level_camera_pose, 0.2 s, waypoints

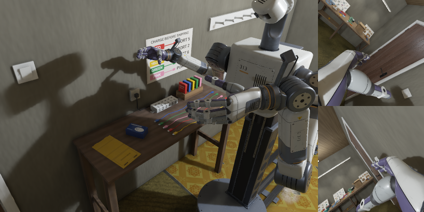R -48 451 1169, -27 3 -96, -88 -42 23, 96, tips 15 -12 123, 21 106 124, 4 106 125, -13 107 122, -28 104 102. L 109 297 521, -84 8 54, 53 -8 84, 96, tips 33 2 125, 22 -112 122, 4 -110 125, -13 -108 121, -28 -104 102. Base. Camera 905, 0 54 84, 100 0 0
R488613542473503404412458523096t500500500i500500500m500500500r500500500l500500500 L527574380416508554553492584096t500500500i500500500m500500500r500500500l500500500 B500500500

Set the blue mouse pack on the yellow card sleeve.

L527574380416508554553492584052t543416463i505472479m500462483r496473485l492487490
